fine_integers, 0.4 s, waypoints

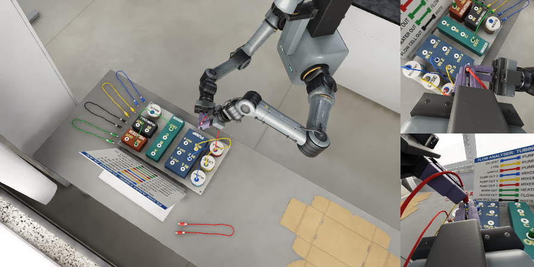R 593 250 924, 39 92 0, 92 -39 0, 9. L 584 261 961, 53 -22 -82, -39 -92 0, 11. Base. Camera 810 874 2249, -14 -40 -91, -97 24 4
59306,25031,92355,-15032,-9919,-15011,931,58379,26067,96075,28284,-5778,8910,1144,0,0,0

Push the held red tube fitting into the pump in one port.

59065,24580,92358,-15035,-9914,-15012,1999,58409,26171,96367,28285,-5776,8922,0,1,-2,0
